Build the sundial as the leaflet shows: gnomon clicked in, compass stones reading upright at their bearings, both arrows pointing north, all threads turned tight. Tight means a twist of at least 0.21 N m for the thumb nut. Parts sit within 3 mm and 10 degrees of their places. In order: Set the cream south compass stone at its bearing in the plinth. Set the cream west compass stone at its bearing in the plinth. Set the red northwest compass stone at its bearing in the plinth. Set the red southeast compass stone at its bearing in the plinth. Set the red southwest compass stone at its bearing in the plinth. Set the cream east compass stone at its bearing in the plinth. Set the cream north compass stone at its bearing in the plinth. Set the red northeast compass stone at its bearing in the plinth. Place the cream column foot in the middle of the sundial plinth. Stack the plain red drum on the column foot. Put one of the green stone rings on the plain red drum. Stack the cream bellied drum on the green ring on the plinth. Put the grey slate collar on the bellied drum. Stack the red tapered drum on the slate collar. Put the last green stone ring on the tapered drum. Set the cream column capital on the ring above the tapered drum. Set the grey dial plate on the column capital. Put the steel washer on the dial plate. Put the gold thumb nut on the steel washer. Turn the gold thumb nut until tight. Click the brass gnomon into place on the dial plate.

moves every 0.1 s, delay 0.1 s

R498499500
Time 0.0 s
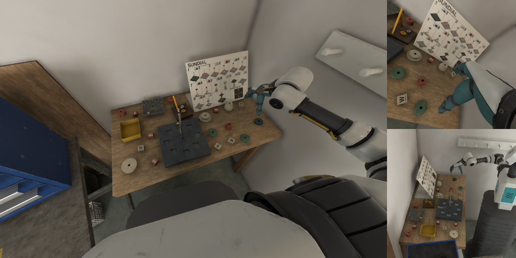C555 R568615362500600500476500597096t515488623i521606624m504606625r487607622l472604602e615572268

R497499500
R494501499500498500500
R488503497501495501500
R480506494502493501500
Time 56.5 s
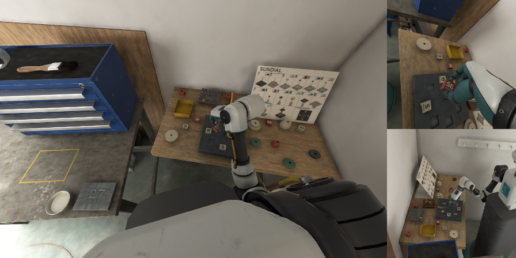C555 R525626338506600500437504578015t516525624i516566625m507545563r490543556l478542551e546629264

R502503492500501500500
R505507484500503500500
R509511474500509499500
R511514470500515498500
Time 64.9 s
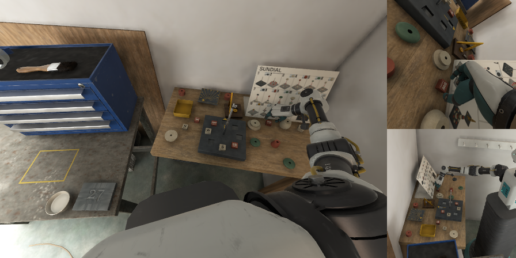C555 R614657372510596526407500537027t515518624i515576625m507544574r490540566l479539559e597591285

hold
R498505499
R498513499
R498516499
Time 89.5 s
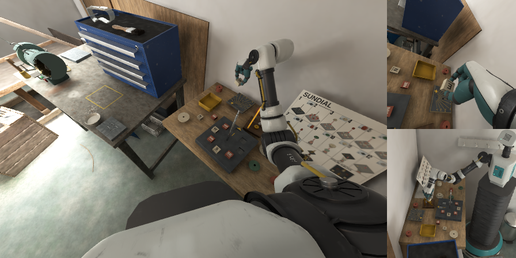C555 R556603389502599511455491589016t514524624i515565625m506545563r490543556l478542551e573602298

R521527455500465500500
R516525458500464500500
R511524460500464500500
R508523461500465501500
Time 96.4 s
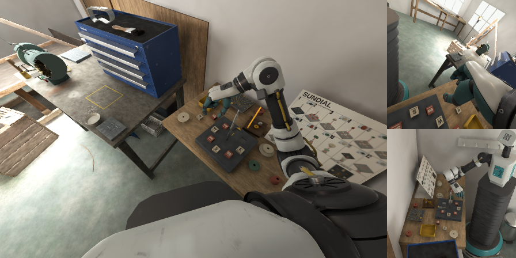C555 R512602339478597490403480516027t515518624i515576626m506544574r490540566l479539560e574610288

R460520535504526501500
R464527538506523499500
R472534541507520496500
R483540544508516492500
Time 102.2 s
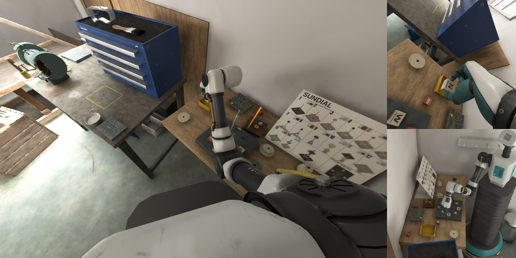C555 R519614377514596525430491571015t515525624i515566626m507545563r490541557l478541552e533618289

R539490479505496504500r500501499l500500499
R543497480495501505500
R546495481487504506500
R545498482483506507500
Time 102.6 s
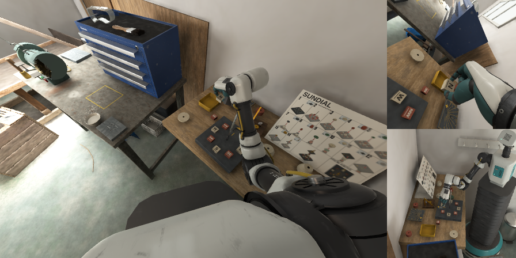C555 R532611371508596525430488570015t515525624i515566626m507545562r490542556l478542551e555620285

R543509481484506506500
R538525479488504505500
R533542477495501503500
R527554476501499502500
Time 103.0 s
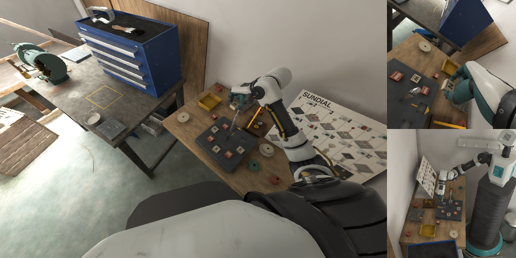C555 R549618362502600506435497576015t515525624i515566626m507545562r490542556l478541551e589606278

R522559477505498501500
R517557481506497500500
R511552487505498500500
R506541493503499500500
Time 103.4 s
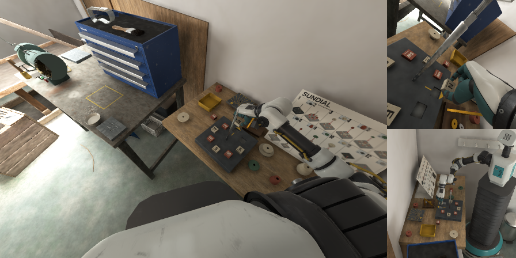C555 R558641354501599511433492574015t515525624i515566626m507545562r490542556l478541551e605595260

R502530497
R500518500
hold
hold
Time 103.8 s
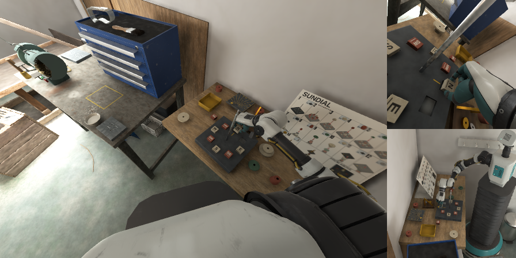C555 R559653353500599513433491573015t515525624i515566626m507545562r490542556l478541551e601603255

hold
hold
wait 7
R498499501
hold
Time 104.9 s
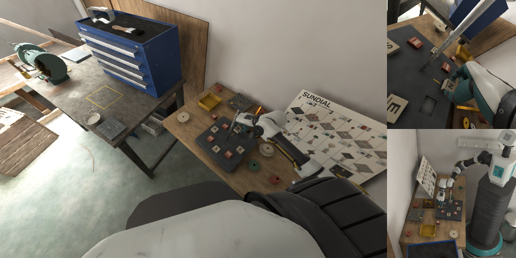C555 R559653353501599513432491573015t515525624i515566626m507545562r490542556l478541551e600604255

hold
hold
R499499500501500500500
R498500500502499500500
R497501501502499500500
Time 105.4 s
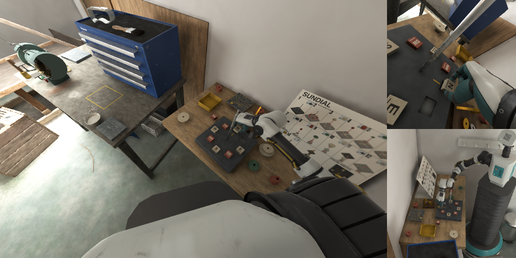C555 R559653354501599514432490573015t515525624i515566626m507545562r490542556l478541551e600604254

R497502501
R498502501501500500500t500520495i504480493r500501500
R499502498
R499501496500500500500
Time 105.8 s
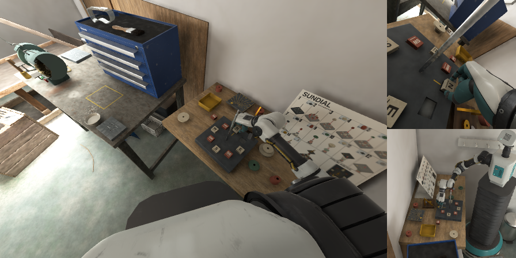C555 R558654354500599516432489572016t514525624i516566625m507545562r490543556l478541551e599606254

R499500498495500500500
R499499502490500500500
R500500504489500500500
R499501503492500501500t504520494
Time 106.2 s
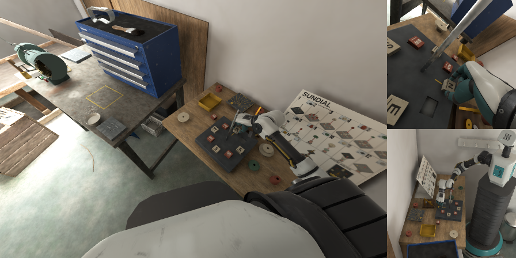C555 R558655354500600508432495573015t513525624i516566625m507545562r490543556l478541551e598606256

R499503502495500500500
R499504501
R499504500
R499504499500500500500
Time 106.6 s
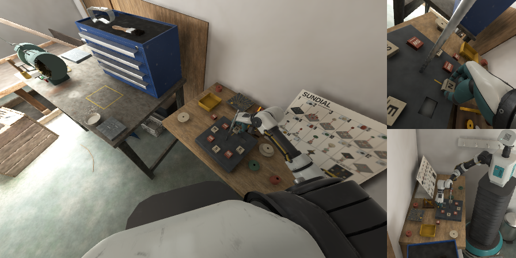C555 R559656354500600502432499573016t515524624i516565625m507545562r490543556l478541551e595609260

hold
hold
Rt502517496i501485496
R499501500t501506499i500494499
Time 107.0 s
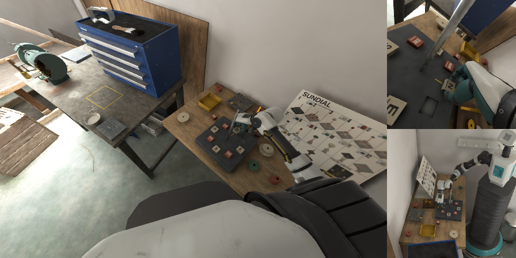C555 R558656354500600502432499573016t515524624i516566625m507545562r490543556l478541551e594609260

R499500500t500499500i500501500
R499498500t500497500i501502500
R499490500t500495500i501504500
R499478500501501500500t500493500i500508500m500499505r500498503l500499501
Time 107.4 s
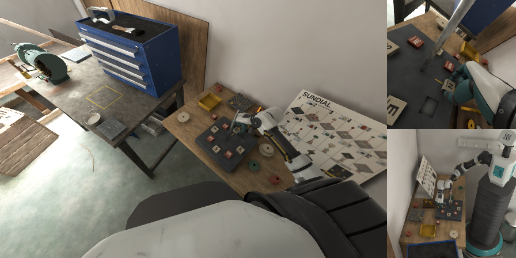C555 R559655354500600501432499573020t515521624i516569626m507545562r490543556l478541551e595608260

R498461501501506499500t500496500i499507500m500498507r500498506l501498505
R497448500501512498500m500498508r500500505l501499504
R496438501502520497500m500500506r500500503l500499503
R494435503502525496500t500501500m500501505r500500502l500500502
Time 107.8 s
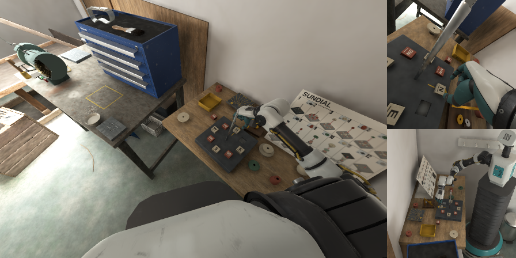C555 R558640354502600503440499580027t515517624i516575626m507543570r490542561l479540555e602601261

R492440507502527496500
R490447509502527496500r500500502l501500502
R488461512501524496500r500500502
R485474514500520497500l500500502
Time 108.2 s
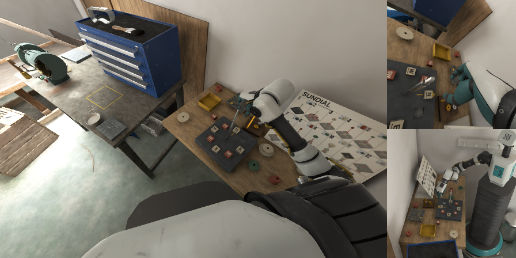C555 R556617357508600505473498596026t515518624i515576626m507544574r490541563l479539557e596604268

R482488516499517497500r500500502l500500502
R480501518499517497500r500499501
R478511521499519496500r500499501
R475519524499522495500
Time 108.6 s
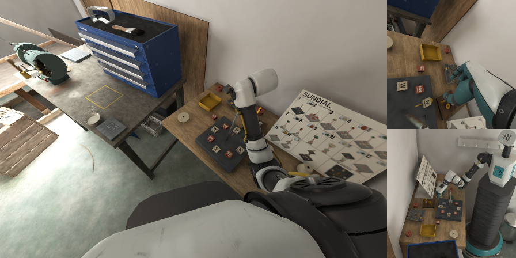C555 R551614364512599502499498600026t515518624i515576626m507544574r490541565l479539559e561620282

R470524530498527495500
R465529534498530494500
R465531533498529494500
R469533529498527494500
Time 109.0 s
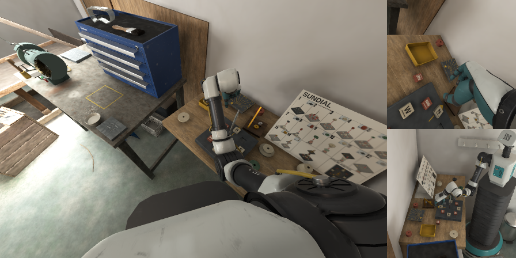C555 R540624376517598493536500593026t515518624i515576626m507544574r490540566l479539559e530619288

R476539524498525496500
R483545517498523497500
R488549511498521497500
R492546506499517498500
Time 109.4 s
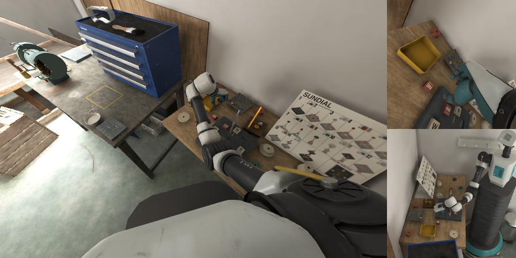C555 R532643385519597482568500573026t515518624i515576626m507544574r490540566l479539559e517609297

R495540503499512499500
R498529500
R499518499
hold
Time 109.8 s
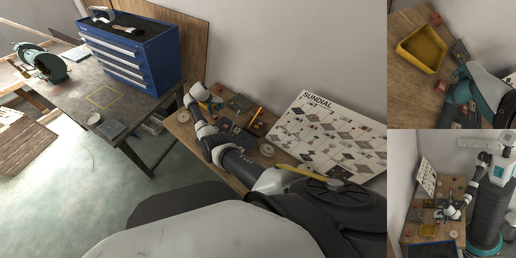C555 R530655386518596479576500565026t515518624i515576626m507544574r490540566l479539559e517606300

hold
R499498499
hold
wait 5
R500498498
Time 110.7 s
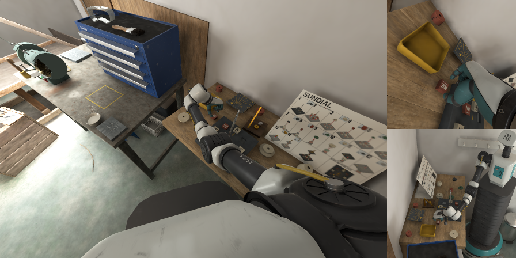C555 R530657386518596479575500566026t515518624i515576626m507544574r490540566l479539559e517606300

hold
hold
hold
R500505498
R500513497
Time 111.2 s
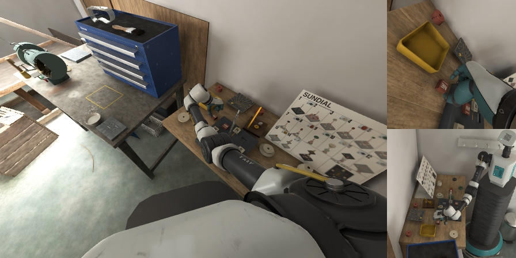C555 R530657385518596479575500566026t515518624i515576626m507544574r490540566l479539559e517606300

R500517497
R499514498
R499507499
hold
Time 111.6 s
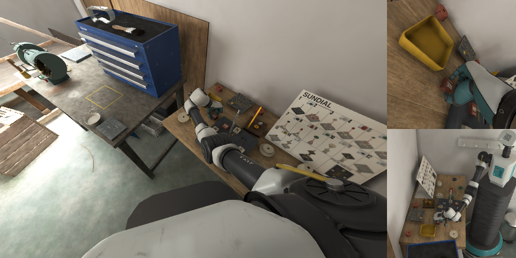C555 R530664385518596479575500566026t515518624i515576626m507544574r490540566l479539559e517606300

hold
hold
Rt500505500i499495500
hold
Ri500494500
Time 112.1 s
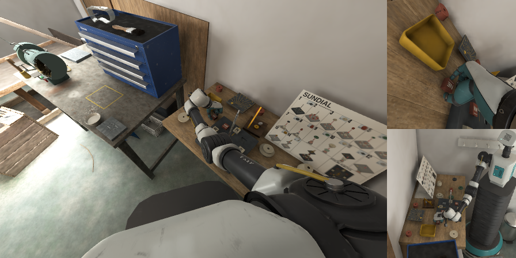C555 R530664385518596479575500566023t515521624i515573626m507544574r490540566l479539559e517606300

Rt500504500i500494500
Ri500494500
Rt500504500i500494500
Rt500504499i501494498
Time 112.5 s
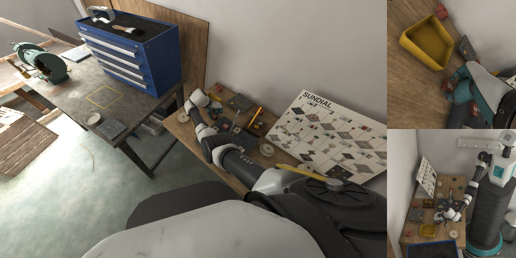C555 R531664385518596479575500566017t515524624i515568626m507544574r490540566l479539559e517606300

Rt501512497i502488496m500500497r500500498l500500498
Rt502519495i503481494r500500497
Rt502520494m500500497l501500497
R499493498t502521494i503481494m500500497r500500497
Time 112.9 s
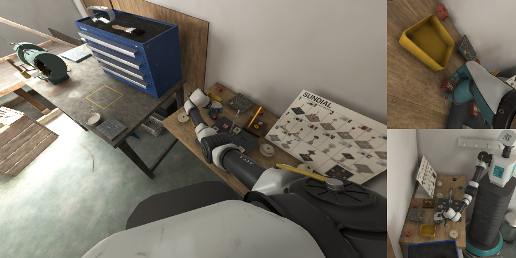C555 R530664385518596479575500566015t515525624i515566625m507544571r490540563l479539557e517606300

R500484498m500500497r500500497l501501498
R501471499500496500500t501519495m500500497l500500498
R502459501500489501500m500500497r500500497l500500498
R504454501501480502500
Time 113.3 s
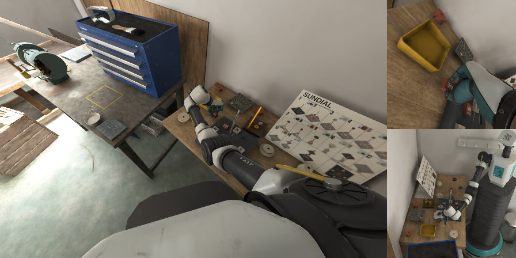C555 R531656385518596480573500568015t515525624i515566625m507544568r491540561l479540555e517607298

R506454499501471503500m500500497r499501497l500501498
R506454493501466503500
R503450486501465503500t502520495m500500497l500501498
R500447480501464502500
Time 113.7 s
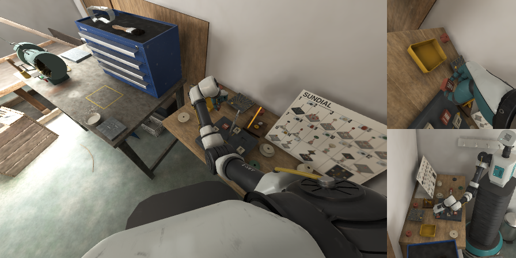C555 R533639384520597489541502591015t515525624i515566625m507544565r490541558l478541553e521614292

R499446477501464501500m500501498r500501499l500501499
R501447476500464500500
R505450477500464500500
R513460479500464500500r500501499
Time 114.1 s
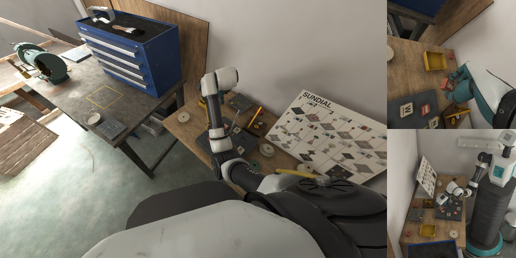C555 R534616375522598502486501599015t515525624i515566625m507545562r490542557l478542551e530617290

R521473482500465500500
R527489485499466500500
R530503489499466499500
R531513491498466498500
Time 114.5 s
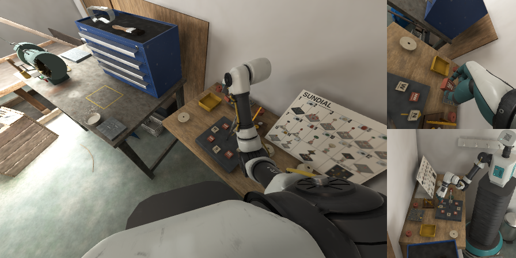C555 R542610370520597511446501584015t515525624i515566625m507545562r490542556l478542551e552617290

R530518493498466498500
R528520494499465498500
R526523494499465498500
R523524493500465498500
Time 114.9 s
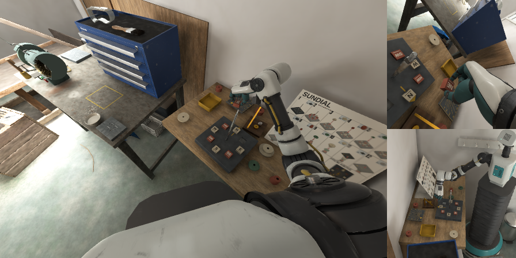C555 R554619368516597519410506543015t515525624i515566625m507545562r490542556l478542551e589603281

R519523490500465498500
R516523485500465498500
R514525479499464497500
R512526471499464497500
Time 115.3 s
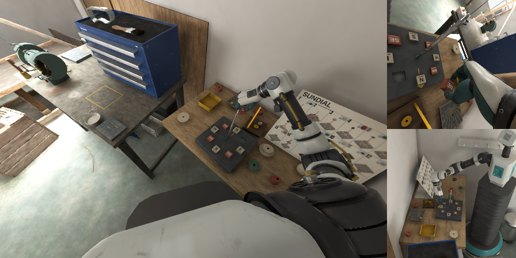C555 R561629362508596525401510496015t515525624i515566625m507545562r490542556l478542551e596598279

R510524461498464498500
R509522453497465498500
R506521451496467499500
R504524458496472499500
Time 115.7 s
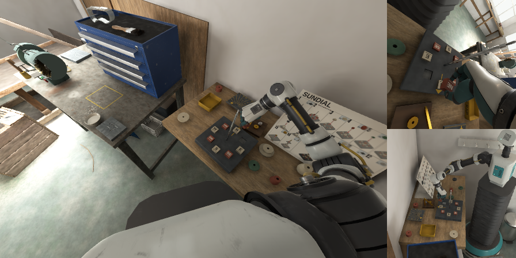C555 R564639345499597523414511450015t515525624i515566625m507545562r490542556l478542551e602595273

R502530472497478499500
R500530486498486499500
R499525495
R499516499500498499500
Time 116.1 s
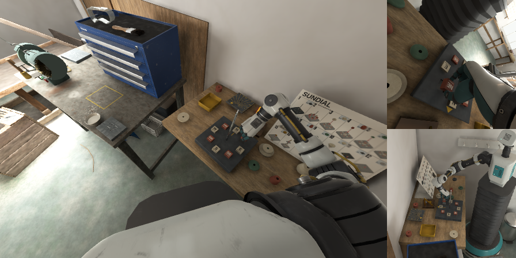C555 R565650338494598520427510432015t515525624i515566625m507545562r490542556l478542551e599600270

hold
hold
R499498499
hold
hold
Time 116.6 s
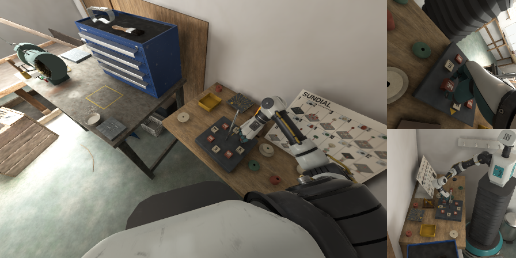C555 R565653337495598520427510432015t515525624i515566625m507545562r490542556l478542551e596603270

hold
Rt503520494r500501500
hold
hold
hold
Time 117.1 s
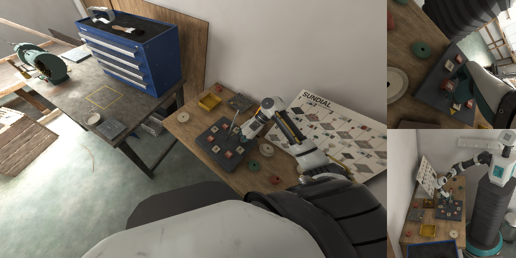C555 R565653337495598520427510432015t516525624i515566625m507545562r490543556l478542551e596603270

hold
R499499500
hold
hold
R499498500
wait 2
R498499500
R496500500500499499500
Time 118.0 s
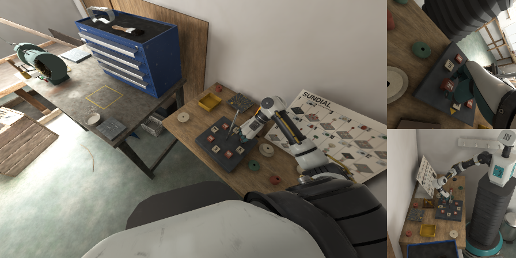C555 R565653338495598520427510432015t516525624i515566625m507545562r490543556l478542551e596603270

R495501500499498498500
R497502500
R498502500
R497500500
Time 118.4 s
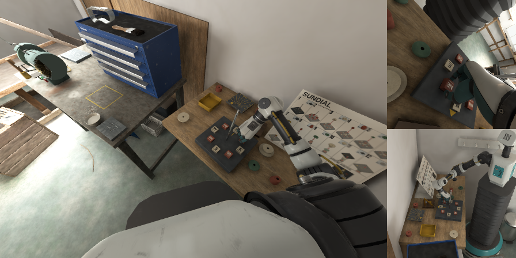C555 R564655338496598519429511431015t516525624i515566625m507545562r490543556l478542551e593606271

R496499500501500503500
R499499500501500508500
R502500499501500510500
R503500499500500509500
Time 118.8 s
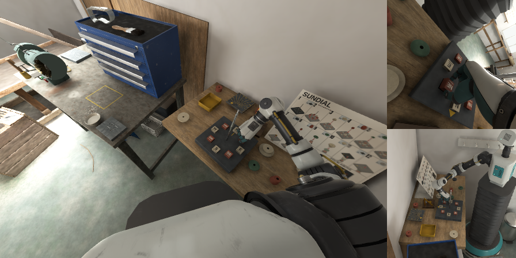C555 R564655338488597520428506431015t516525624i515566625m507545562r490543556l478542551e595604270

R502501499500500506500
R501503499
R500503499500500501500
R499502500t500520494
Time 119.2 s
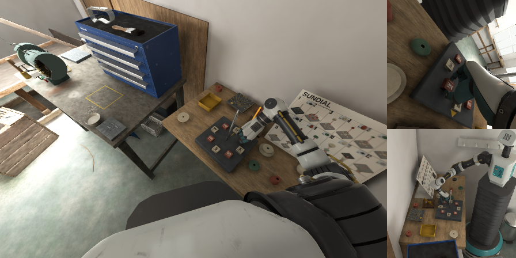C555 R564656338483596520428501431015t516525624i515566625m507545562r490543556l478542551e596603270

R499500500
hold
hold
Rt501511497i502489497
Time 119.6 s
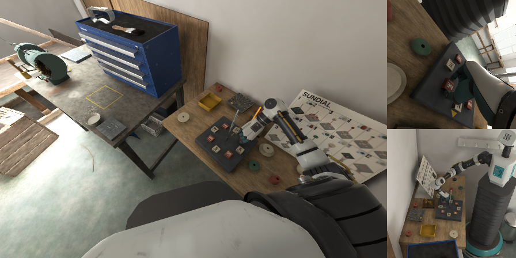C555 R564656338482596520428501431016t515525624i515566625m507545562r490543556l478542551e596603270

R499501500t500501500i500499500
Rt500498500i500502500
R499499500500501500500t500497500i500504500
R500493501500504499500t500492500i500511500m500499502r500499502l500499501
R502487503499508498500t500480500i500523500m500499507r500497503l501498503
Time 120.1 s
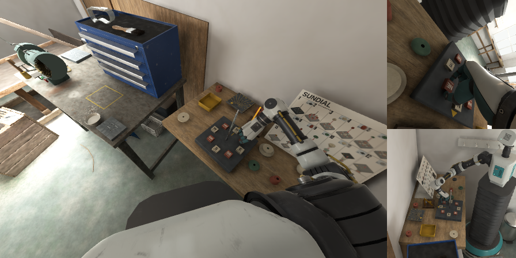C555 R564656338483596520426501432023t515520624i515571625m507545563r490543557l478542551e597602270

R504484506498517496500t500485500i500518500m500499509r500499503l501497504
R505486509497526495500t500492500i500509500m499499507r500499506l501499505
R505489511495531491500m499500505
R504491513493533489500i500499500r500499504l500500503
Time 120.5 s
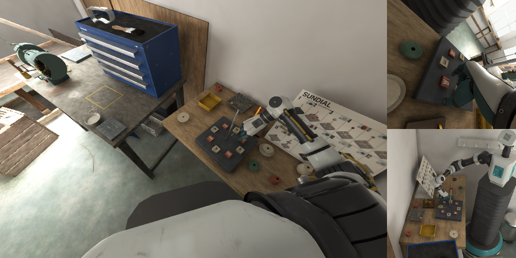C555 R567651342497598519409505458045t515506625i515588625m506543572r490541563l479539557e602596268

R501493514491534488500r500500502
R499494513490534489500m500500501r500500502l500500502
R499496511490535492500
R501497509491536496500
